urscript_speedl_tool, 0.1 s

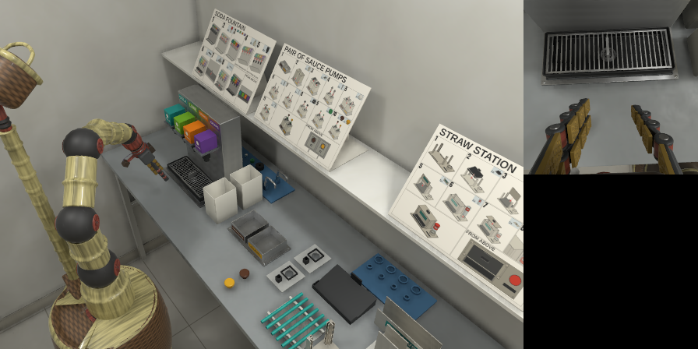R -460 1266 1481, 31 92 22, 61 -1 -80, 60. Base. Camera 1398, -1 65 76, 100 2 0

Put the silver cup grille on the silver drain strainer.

halt
